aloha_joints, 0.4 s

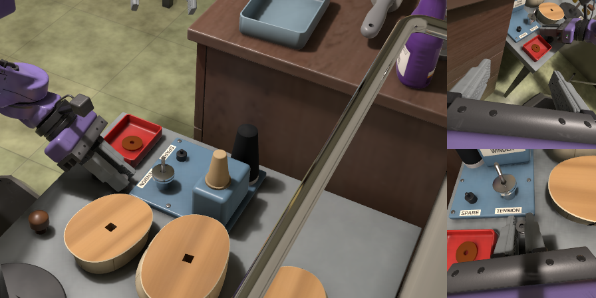R joints 114 5 48 114 15 65 105, 504 50 21, 74 27 -62, 34 -94 0, 16. L joints 128 139 66 143 86 81 -50, 351 322 158, 58 -59 -56, -64 -76 14, 94. Torso joints 605. Camera 1088 -497 838, -42 59 -68, 78 62 6
[2.231, 2.417, 1.153, 2.503, 1.494, 1.408, -0.880, 1.00, 1.983, 0.093, 0.842, 1.989, 0.255, 1.133, 1.824, 0.17, 0.605]

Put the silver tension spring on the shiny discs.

[2.231, 2.418, 1.154, 2.504, 1.494, 1.408, -0.881, 1.00, 2.012, 0.109, 0.860, 2.006, 0.291, 1.126, 1.803, 0.01, 0.605]
